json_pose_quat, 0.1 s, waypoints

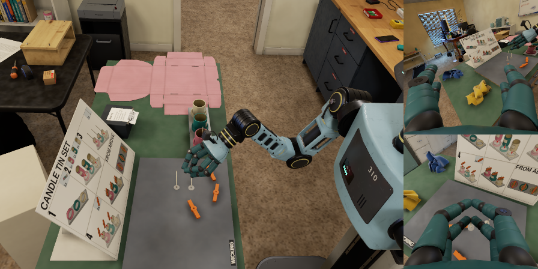R 539 -136 166, 74 35 -57, 42 -91 0, 0, tips 19 -5 131, 19 8 131, -19 8 131, -19 -8 131. L 381 309 286, 82 -55 -16, -58 -78 -24, 112, tips 19 66 131, 19 -66 131, -19 -66 131, -19 66 131. Base. Camera 557 478 920, -5 -71 -70, -100 3 5
{"right": {"position": [0.539, -0.136, 0.166], "rotation": [0.102, -0.865, -0.192, -0.452], "gripper": 0.000, "thumb": [0.019, -0.005, 0.131], "index": [0.019, 0.008, 0.131], "middle": [-0.019, 0.008, 0.131], "ring": [-0.019, -0.008, 0.131]}, "left": {"position": [0.381, 0.309, 0.286], "rotation": [0.112, 0.694, -0.312, 0.639], "gripper": 0.112, "thumb": [0.019, 0.066, 0.131], "index": [0.019, -0.066, 0.131], "middle": [-0.019, -0.066, 0.131], "ring": [-0.019, 0.066, 0.131]}, "base": [0.000, 0.000, 0.000]}

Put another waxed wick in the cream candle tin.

{"right": {"position": [0.564, -0.256, 0.175], "rotation": [0.041, -0.882, -0.084, -0.462], "thumb": [0.019, -0.003, 0.131], "index": [0.019, 0.005, 0.130], "middle": [-0.019, 0.003, 0.130], "ring": [-0.019, -0.003, 0.130]}, "left": {"rotation": [0.111, 0.694, -0.313, 0.639]}, "base": [0.000, 0.001, -0.001]}
